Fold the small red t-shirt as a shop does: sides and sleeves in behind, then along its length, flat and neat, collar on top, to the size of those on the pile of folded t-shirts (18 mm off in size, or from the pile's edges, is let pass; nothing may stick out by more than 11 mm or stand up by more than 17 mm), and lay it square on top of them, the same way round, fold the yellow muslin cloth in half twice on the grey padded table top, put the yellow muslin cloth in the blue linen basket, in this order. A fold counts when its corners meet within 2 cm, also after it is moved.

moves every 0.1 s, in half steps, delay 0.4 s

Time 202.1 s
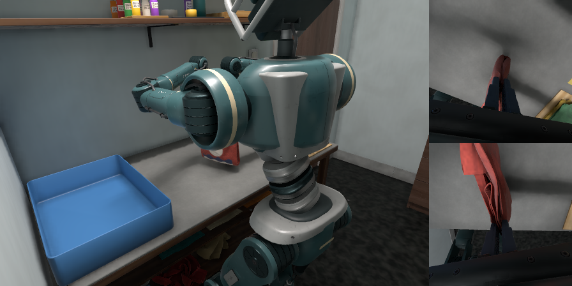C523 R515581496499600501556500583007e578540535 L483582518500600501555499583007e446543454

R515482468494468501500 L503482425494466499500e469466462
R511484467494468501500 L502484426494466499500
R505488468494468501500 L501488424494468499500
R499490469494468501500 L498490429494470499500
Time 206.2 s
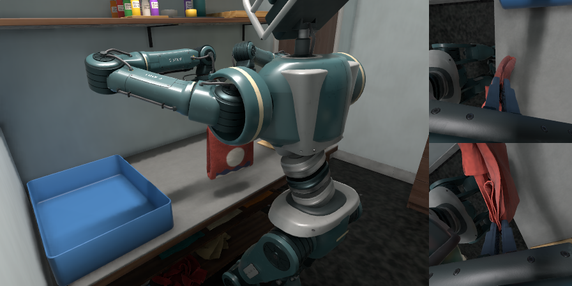C523 R530569471508599485456517588007e568533538 L496570455508599485457517588006e433519413

B497463511
R500500500 B497462511
B497462511
B497462511
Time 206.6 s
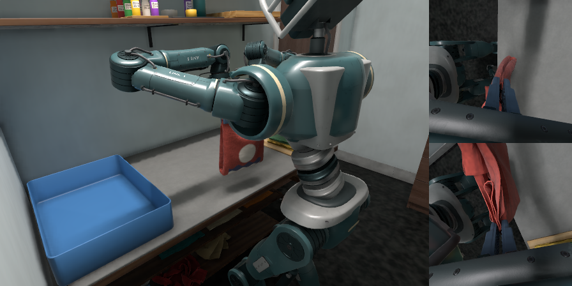C523 R541569478508599485454517587007e577533546 L508570461508599485454517587006e446519418

B497461511
B497462510
B497463510
B498465510
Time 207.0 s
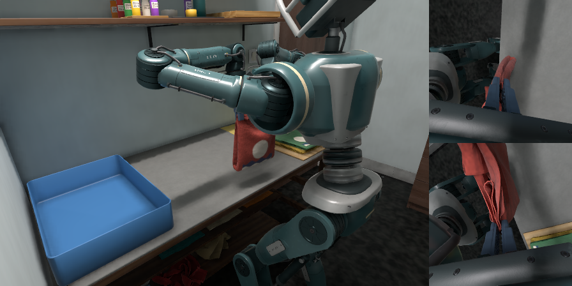C523 R553569487508599485451517585007e587533556 L521570468509599485451517586006e460519423

L498500498500498498500 B498465510
L500500500 B497467509
B497469508
B498472508
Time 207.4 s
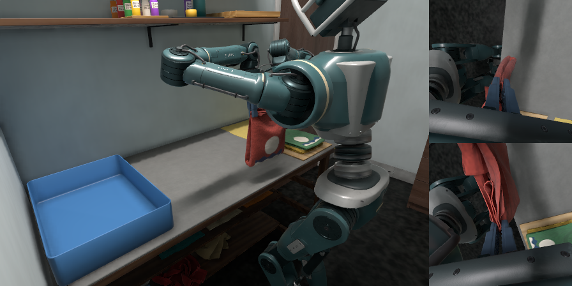C523 R566569496509599485448517584007e596533566 L533570476509599485448517584006e474519429

B498474508
B498477507
B498480506
B499483505
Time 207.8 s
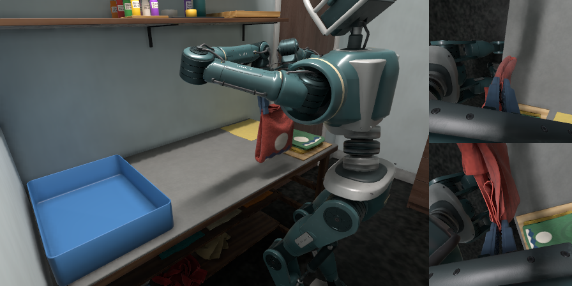C523 R576569504509599486446517582007e605533575 L544570483510598486446518582006e487520434

B499485504
B499488503
B499492502
B500496501
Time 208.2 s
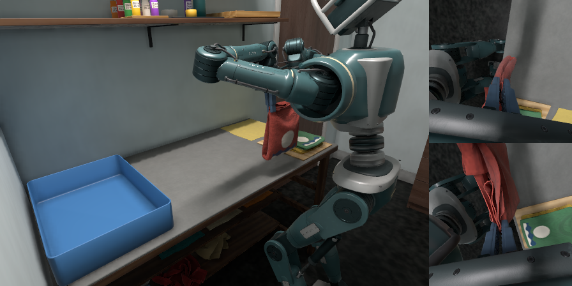C523 R582569509509599486444517581007e610533582 L551570488511598486444518581006e495520438

hold
B500499500
hold
B499497501
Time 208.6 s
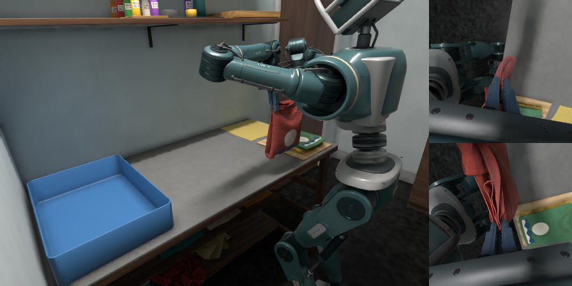C523 R586569512510599486443517581007e613533585 L554570490511598486443518580006e500520441

B499496501
B500495501
B500495501
B500494502
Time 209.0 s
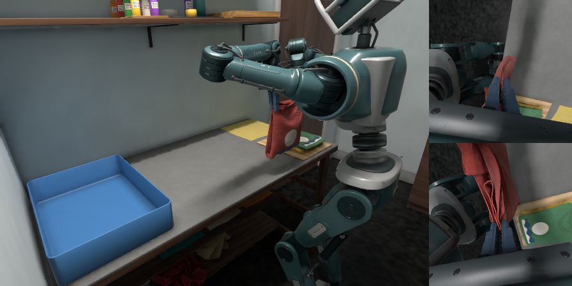C523 R586569512510599486443517581007e614533585 L555570491511598486443518580006e500520441

B499493502
B499493502
B499492502
B499492503
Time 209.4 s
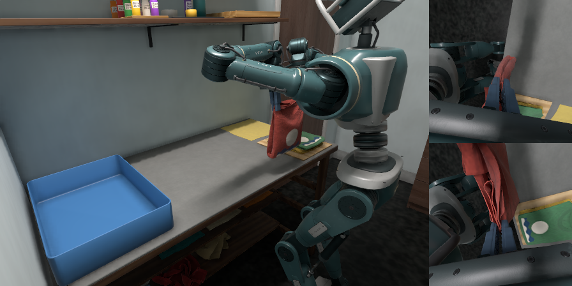C523 R587569514510599486443517580007e615533587 L556570492511598486443518580006e501520442

B499491503
B500490503
B500490503
B499490503
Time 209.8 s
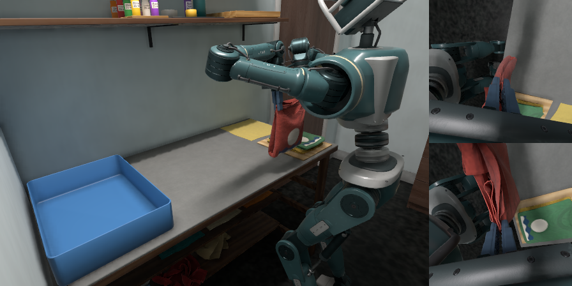C523 R589569516510599486443517580007e616533589 L559570493511598486442518580006e504520443

B499490502
B499489503
B499489503
B499489503
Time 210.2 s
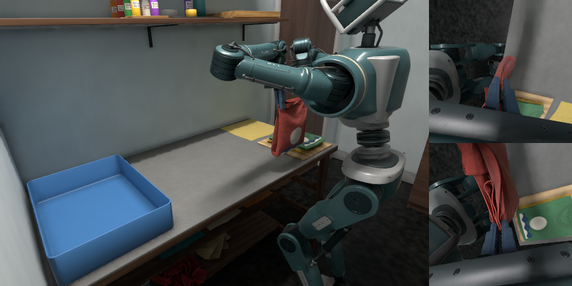C523 R592569518510599486442517580007e618533591 L561570496511598486442518579006e507520445

B499490503
B499490503
B499490503
B499490503
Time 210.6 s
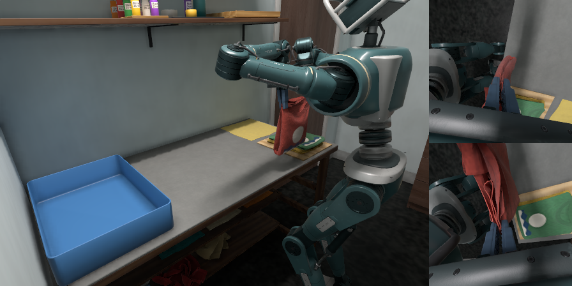C523 R595569521510599486441517579007e621533594 L565570498511598486441518579006e511520447

B499491502
B499492502
B500492502
B500492502
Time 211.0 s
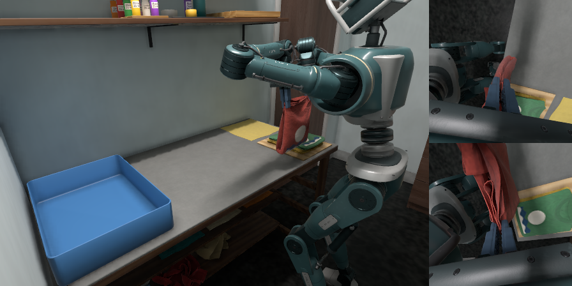C523 R598569523510599486441517579007e623533597 L568570500511598486440518578006e515520449

B499493502
B499494502
B500495502
B500496501
